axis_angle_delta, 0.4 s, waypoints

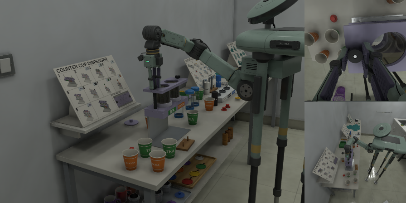R 511 409 324, 1 0 -100, 20 -98 0, 27. Base. Camera -552 1386 682, 71 -64 -29, -68 -73 -4

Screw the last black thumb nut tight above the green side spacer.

position: -0.1 -0.4 0.0; rotation: 0.00 0.02 -1.00 50.7; gripper: 1.0
base: 0.0 0.0 0.0
